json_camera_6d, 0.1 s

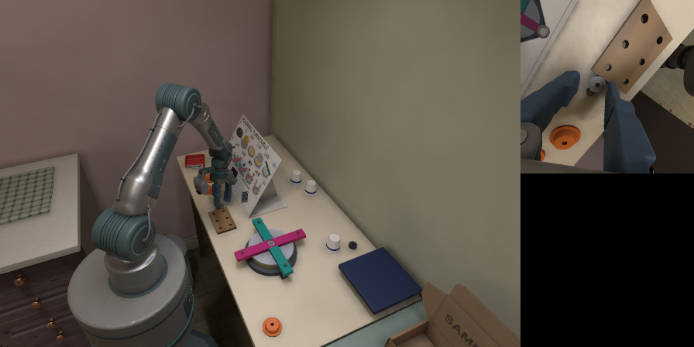R -185 130 1450, -10 91 41, -68 24 -69, 44. Base. Camera 1022, 0 -79 -61
{"arm": {"position": [-0.185, 0.130, 1.450], "rotation": [0.723, 0.352, -0.594, -0.683, 0.237, -0.691], "gripper": 0.044}, "base": [0.000, 0.000, 0.000]}

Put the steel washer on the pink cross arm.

{"arm": {"position": [-0.184, 0.134, 1.450], "rotation": [0.724, 0.351, -0.594, -0.683, 0.243, -0.688], "gripper": 0.040}, "base": [0.000, 0.000, 0.000]}
